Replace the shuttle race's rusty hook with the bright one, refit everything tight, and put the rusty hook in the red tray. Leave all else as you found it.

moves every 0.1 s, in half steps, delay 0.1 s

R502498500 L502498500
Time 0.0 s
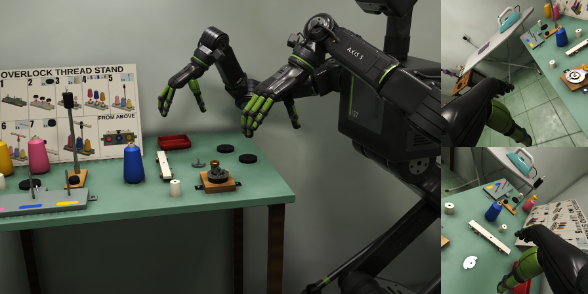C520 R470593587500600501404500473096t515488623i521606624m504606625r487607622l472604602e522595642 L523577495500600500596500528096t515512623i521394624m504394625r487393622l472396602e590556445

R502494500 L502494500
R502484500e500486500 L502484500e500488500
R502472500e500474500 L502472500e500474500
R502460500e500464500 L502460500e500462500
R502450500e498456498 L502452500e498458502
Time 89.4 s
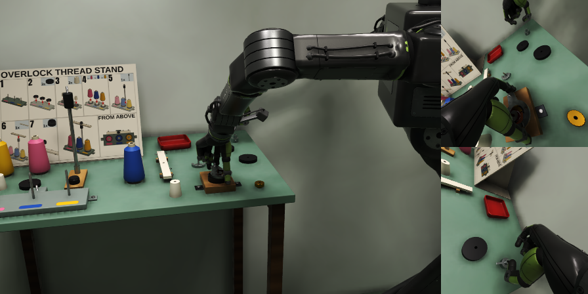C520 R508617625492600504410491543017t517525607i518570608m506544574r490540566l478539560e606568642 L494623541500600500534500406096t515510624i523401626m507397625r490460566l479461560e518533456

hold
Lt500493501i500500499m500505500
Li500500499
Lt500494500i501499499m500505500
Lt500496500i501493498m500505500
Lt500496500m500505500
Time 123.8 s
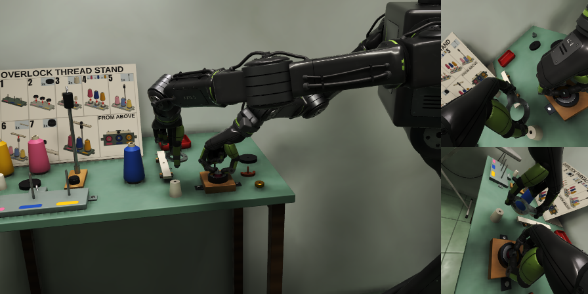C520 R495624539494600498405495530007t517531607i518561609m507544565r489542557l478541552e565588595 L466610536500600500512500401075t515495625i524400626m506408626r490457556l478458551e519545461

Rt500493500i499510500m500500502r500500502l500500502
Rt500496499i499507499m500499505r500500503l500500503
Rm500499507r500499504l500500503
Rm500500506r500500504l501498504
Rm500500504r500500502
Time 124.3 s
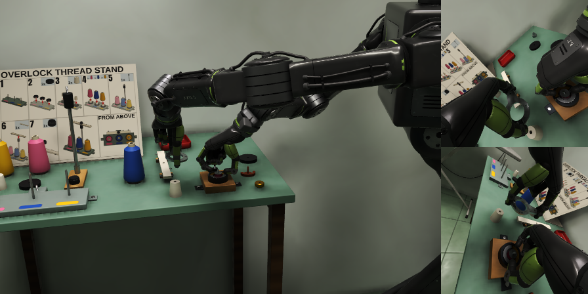C520 R495624539494600498405495530017t517525606i517569608m507543571r490541561l478541555e565588595 L466610536500600500512500401075t515495625i524400626m506408626r490457556l478458551e519545461

Rr500500502l501499503
R501488504m500500501r500500502
R502468508503500501500
R504460520503494501500r500499501l500500501
R506464538503484501500m500500501r500499501
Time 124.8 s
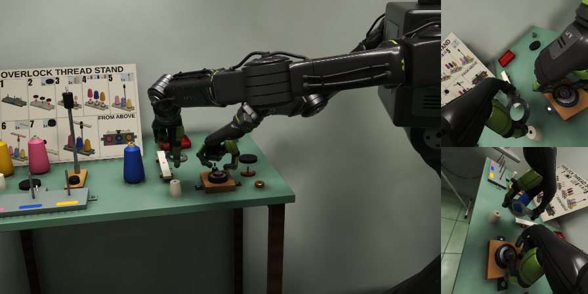C520 R495620540494600499405495530017t517525606i517570608m507543574r490541565l479539559e565587595 L466610536500600500512500401075t515495625i524400626m506408626r490457556l478458551e519545461

R510476562503474501500e522478575 L513498502499500498500
R512490582501466504500e540474596 L533500504498498494500
R512500593501462504500r500500501 L552502506498498492500
R512502593501462502500 L567504505497496491500e499486477
R512500580501468502500 L571504506497496491500e499480479
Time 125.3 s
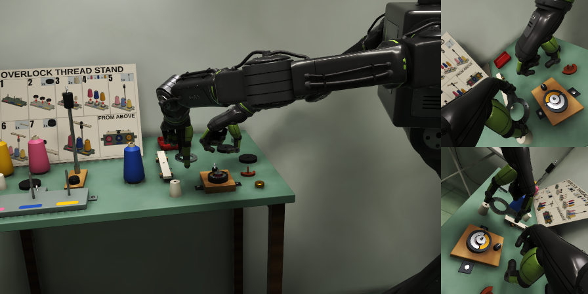C520 R497617560492600499400492502017t517525606i517570608m507543574r490540566l478539560e573582616 L474611537504600499513499401075t515495625i524400626m506408626r490457556l478458551e519544458

R510500562501476504500 L571506506497496491500
R506500538503484501500 L565506506497496491500
L552506504499496492500
L536510501500496494500
L525516500499498496500
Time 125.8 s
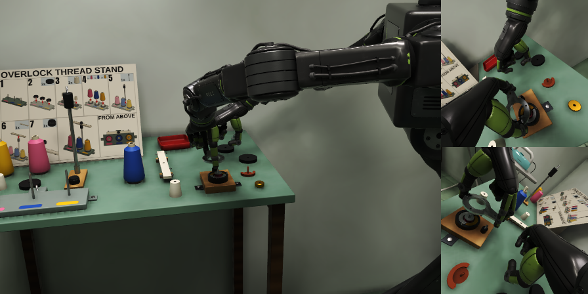C520 R498617572492600499401492486017t517525606i517570608m507543575r490540566l478539560e582576629 L490613539512599498516496401075t515495625i524400626m506408626r490457556l478458551e519540453

L515514499
L508506499
hold
hold
hold
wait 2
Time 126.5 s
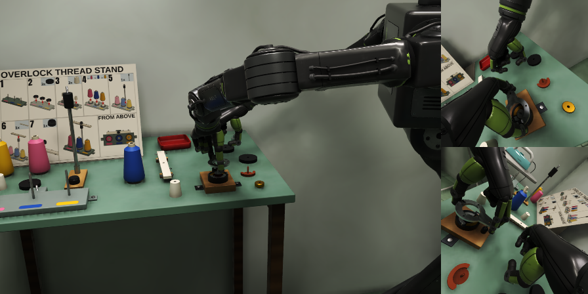C520 R498617572492600499401492486017t517525606i517570608m507543575r490540566l478539560e582576628 L493615539513599497517495402075t515495625i524400626m506408626r490457556l478458551e519540453

R501498497 L499498498
hold
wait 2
L502502499
L500508500
L500512500
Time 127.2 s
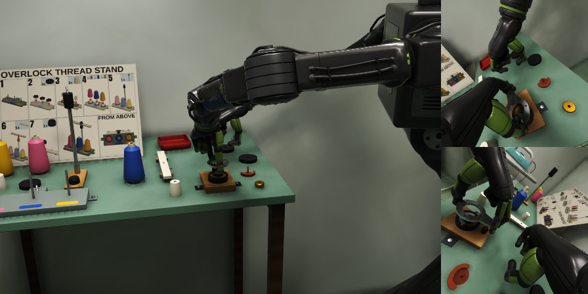C520 R498617572492600499401492486017t517525606i517570608m507543575r490540566l478539560e582576628 L492616539513599497517495402075t515495625i524400626m506408626r490457556l478458551e519541453

L502512499
L501506497
L501500497
hold
hold
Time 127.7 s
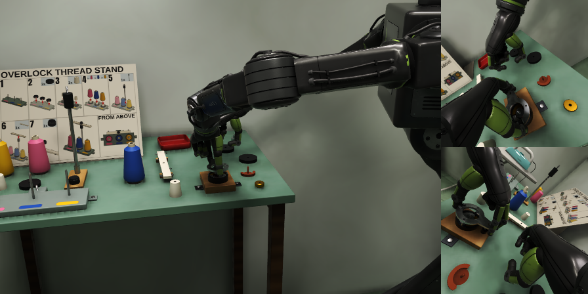C520 R498617572492600499401492486017t517525606i517570608m507543575r490540566l478539560e582576628 L492619539513599497517495402075t515495625i524400626m506408626r490457556l478458551e519543454

L502502499
L501504497
L501506497
L501506497e499502509
L503510497
R501500497 L503512497
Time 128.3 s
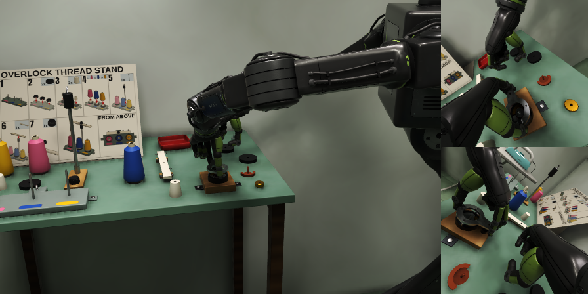C520 R498617572492600499401492486017t517525606i517570608m507543575r490540566l478539560e582576628 L492620539513599498517495402075t515495625i524400626m506408626r490457556l478458551e519543454

L503512497
hold
Lt501486500i499505501
hold
hold
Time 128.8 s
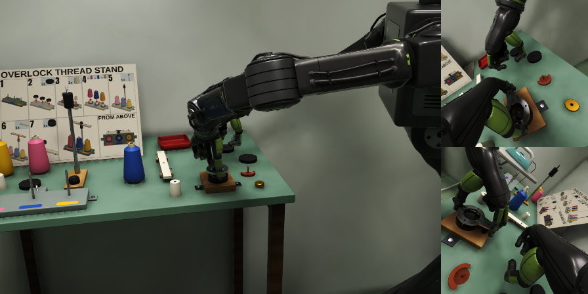C520 R498617571492600499401492486017t517525606i517570608m507543575r490540566l478539560e582576628 L492620539512599499517496401075t515495625i524400626m506409625r490457556l478458551e519544454

L503502497
L503496497
L505494496
L505492496
L505492496
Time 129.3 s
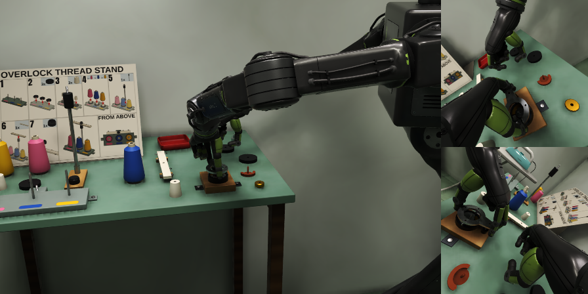C520 R498618572492600499401492486017t517525606i517570608m507543575r490540566l478539560e582576628 L492620539513599498517495402074t515493625i524399626m507409625r490457556l478458551e519543454

hold
hold
Lt502489500i498506502m500508500
hold
L505496496496504499500
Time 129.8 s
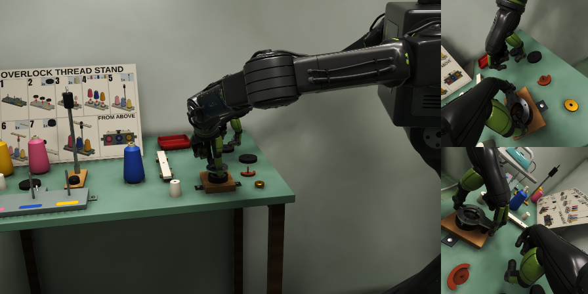C520 R498617572492600499401492486017t517525606i517570608m507543575r490540566l478539560e582576628 L492619539513599497517495402075t515493625i524398625m506408626r490457556l478458551e519543454

L504494494491506499500
L504496494
L507500496t499489500i499508502m502509499
Lt499489500i500505501m502513499
Lt498489499
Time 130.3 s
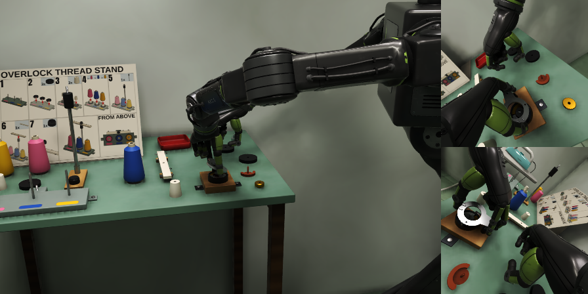C520 R498617572492600499401492486017t517525606i517570608m507543575r490540566l478539560e582576628 L492619539513599493515491401071t516491625i523402627m505407626r490457556l478458551e519542456

L505500496498502501500t499490499i499503500m502514499
Lm502513499
hold
hold
L503496497
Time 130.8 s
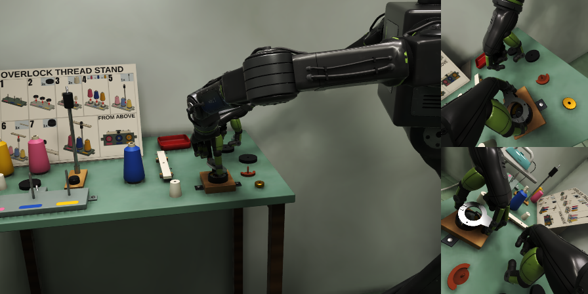C520 R498617572492600499401492486017t517525606i517570608m507543575r490540566l478539560e582576628 L492619539513599493515491401069t515490625i523405627m505407626r490457556l478458551e519542456

L503492501499500498500
L503492503503502491500
L501492504509506482500t500488499i499502500m502516499
L499498503511506475500t500486499i499503500m502513500
L498502501510506473500
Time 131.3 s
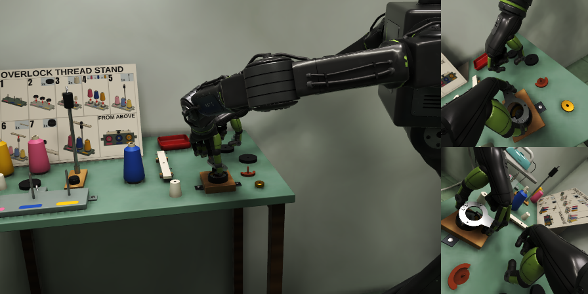C520 R498617571492600499401492486017t517525606i517570608m507543575r490540566l478539560e582576628 L492618540522598496512493401068t515492625i523407627m506410625r490457556l478458551e519545457

L500502500510508473500
L501500502511508475500
L500500500509508476500
L502500499508508479500
L502500499504506488500
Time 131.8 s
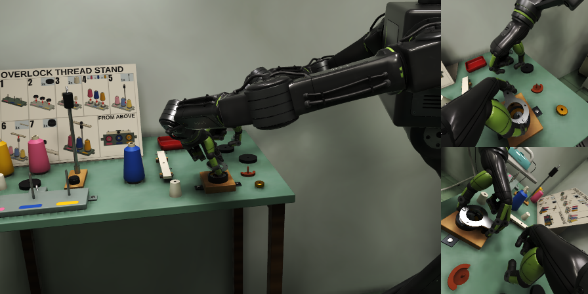C520 R498617571492600499401492486017t517525606i517570608m507543575r490540566l478539560e582576628 L493619541544590502504500400068t515492625i524408627m506410626r490457556l478458551e521555464

L502498499501502496500
hold
hold
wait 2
L501500497
L501504497
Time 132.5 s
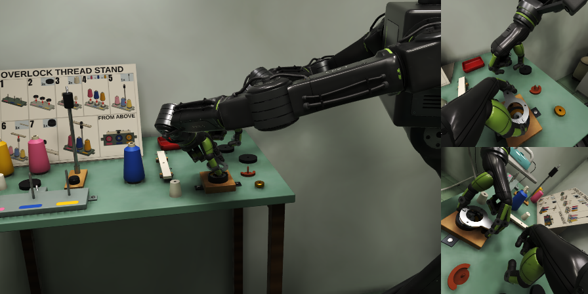C520 R498617572492600499401492486017t517525606i517570608m507543575r490540566l478539560e582576628 L493620541548588502502501400068t515492625i524408627m506410626r490457556l478458551e521557468

L502504499
L502504499
Lt500484499
hold
hold
Lt500492500i499500500m500506500
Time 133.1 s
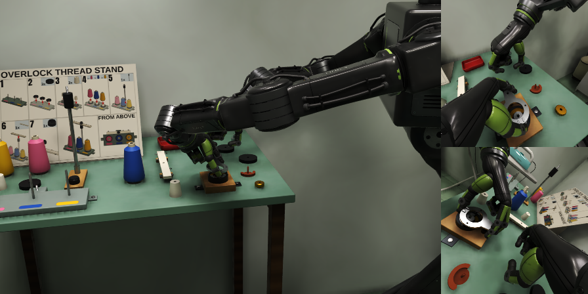C520 R498617571492600499401492486017t517525606i517570608m507543575r490540566l478539560e582576628 L493621541548588501502501400068t515492625i524408627m506410626r490457556l478458551e522557469

Lt499500500i500501500m500501500
Lt500502500i500498500m500498500
Lt500502500i500497500
hold
hold
L501496497t500503500i499497500m500497500
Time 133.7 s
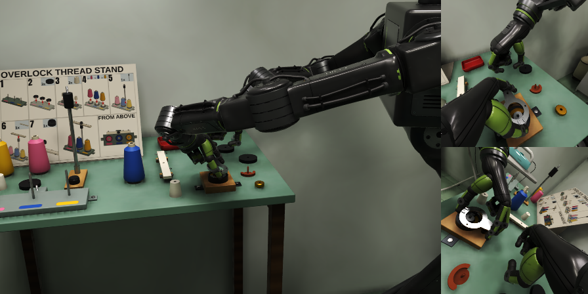C520 R498617572492600499401492486017t517525606i517570608m507543575r490540566l478539560e582576628 L493621541548588502502501400073t515495625i524405627m506408626r490457556l478458551e522558469

Li499497500m500496500
Lt500502500i499497500
Lm500499500
Lt500508500i500494498m500495500r500502504l501501504
L502498499t500509500i500491497l500501503
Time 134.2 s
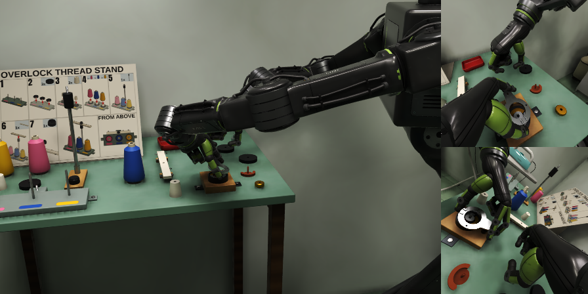C520 R498617572492600499401492486017t517525606i517570608m507543575r490540566l478539560e582576628 L493621541548588502502501400079t515498625i523402627m506404626r490457556l478458551e522558469

Li500489496r500502507l501502505
Li500490496l500501503
Lt500504499i500495498m500496499r500500504
L504496499i501499499r500500502l500500502
Lt500505499m500495500r500500502
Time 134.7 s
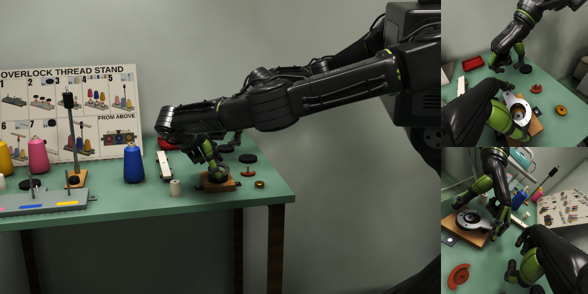C520 R498617572492600499401492486017t517525606i517570608m507543575r490540566l478539560e582576628 L493621541548588502502501400096t515508624i523395624m506398625r490459564l478460556e522558469

L502496499r500500502l501500502
Li500497499
Ll501500501
Ll500500501
L502496499
